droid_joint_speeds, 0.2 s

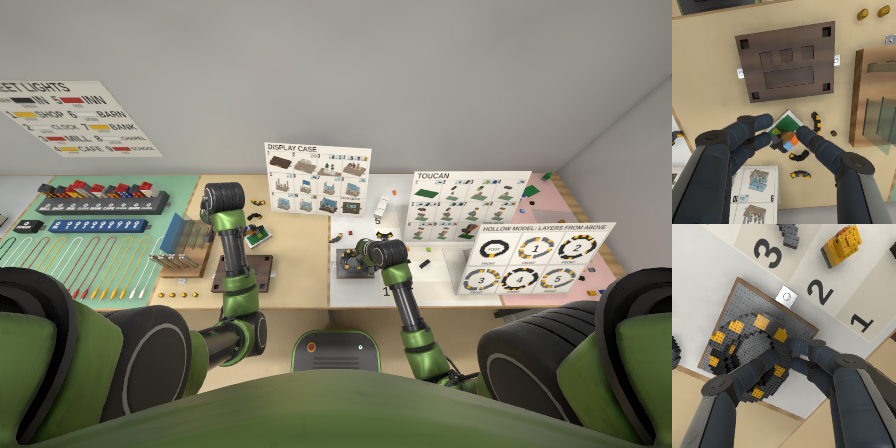R joints -16 -16 120 15 -69 157, 398 -106 59, -2 -2 -100, -79 -62 2, 13, tips 0 -15 146, 12 15 147, -12 14 147. L joints 8 5 123 -39 -107 -129, 453 342 191, -1 0 -100, 21 98 -1, 25, tips 0 22 146, 12 -20 147, -12 -21 147. Torso joints 664. Base. Head 0 59. Camera 100 0 854, 51 0 -86, 0 -100 0

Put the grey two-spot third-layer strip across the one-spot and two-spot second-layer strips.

[0.00, 0.00, 0.00, 0.00, 0.00, 0.00, 0.86, 0.000, -0.040, 0.008, 0.000, 0.041, 0.008, 0.000, 0.032, 0.004, 0.00, 0.00, 0.00, 0.00, 0.00, 0.00, 0.80, 0.000, 0.000, 0.000, 0.000, 0.000, 0.000, 0.000, 0.000, 0.000, 0.000, 0.000, 0.000, 0.00, 0.00, 0.00]
